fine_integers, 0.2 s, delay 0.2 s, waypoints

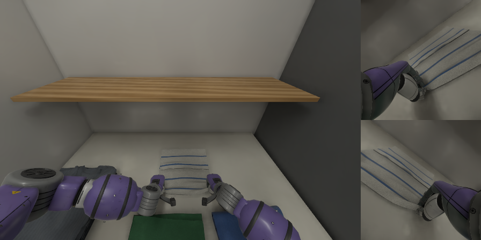R 398 -149 816, 8 0 -100, 100 2 8, 0, tips 16 43 122, 19 59 125, 4 57 125, -13 53 122. L 393 95 817, 7 0 -100, -100 -3 -7, 0, tips 18 -44 121, 21 -59 125, 4 -58 124, -13 -55 122. Base. Head 0 34. Camera 92 0 1452, 83 0 -56, 0 -100 0
39817,-14943,81585,21591,22074,837,13,1577,4289,12234,1915,5865,12537,409,5740,12477,-1263,5266,12190,39335,9480,81691,-22107,21555,-802,0,1769,-4387,12113,2115,-5897,12467,379,-5793,12390,-1297,-5488,12200,0,0,0,-14,5987

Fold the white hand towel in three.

39798,-15030,82305,21612,22049,891,0,1827,6511,11170,1947,4077,11828,493,4956,12157,-1263,5422,12189,39434,9473,82311,-22136,21533,-873,0,1838,-6370,11102,2015,-4197,11768,395,-5196,12110,-1298,-5480,12201,-54,-1,0,-31,5983
